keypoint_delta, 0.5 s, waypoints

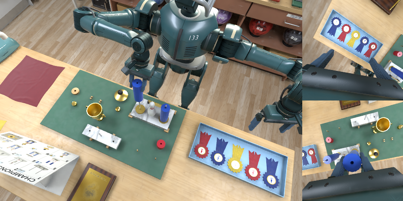R -56 688 410, -13 95 -29, -92 -1 39, 44. L 456 689 223, -2 98 -21, -100 -1 7, 110. Base. Camera 984, 1 90 45, 100 -1 0

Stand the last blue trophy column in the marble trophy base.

R500595500491500503509501495 L500500500 B500500500
